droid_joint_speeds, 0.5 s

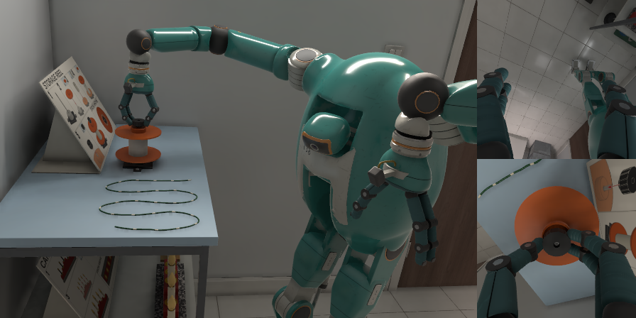R joints 73 86 -64 86 98 -89 59, 458 -467 142, 0 0 -100, 74 -67 0, 29, tips 0 -24 145, 12 22 146, -12 21 146. L joints 62 103 -45 127 -72 89 -47, 315 364 186, 0 0 -100, 0 -100 0, 126, tips 0 75 145, 12 -74 147, -12 -74 147. Torso joints 488. Base. Camera 897 756 554, -52 -77 -37, -85 52 9

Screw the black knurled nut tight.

[-0.02, 0.00, 0.02, 0.00, 0.00, -0.01, 2.07, 0.89, 0.000, 0.003, -0.001, 0.000, 0.000, 0.000, 0.000, 0.000, 0.000, 0.00, 0.00, 0.00, 0.00, 0.00, 0.00, 0.00, 0.00, 0.000, 0.000, 0.000, 0.000, 0.000, 0.000, 0.000, 0.000, 0.000, 0.000, 0.000, 0.000, 0.000]
